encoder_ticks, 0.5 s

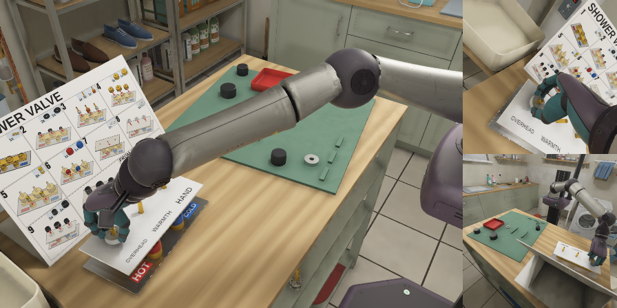R joints -43 76 23 31 127 -50 -125, 608 556 946, 0 0 -100, 97 26 0, 27, tips 16 25 124, 24 65 124, 6 68 125, -10 43 56, -22 42 51. Torso joints 742. Base. Camera 117 830 1577, 45 -62 -64, -81 -59 0
1557,2910,2308,2402,3490,1481,621,27,16,25,124,24,65,124,6,68,125,-10,43,56,-22,42,51,742,0,0,2048

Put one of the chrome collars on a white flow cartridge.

1558,2917,2307,2405,3483,1491,629,12,17,44,118,22,58,123,6,56,121,-11,42,56,-21,41,51,742,0,0,2048
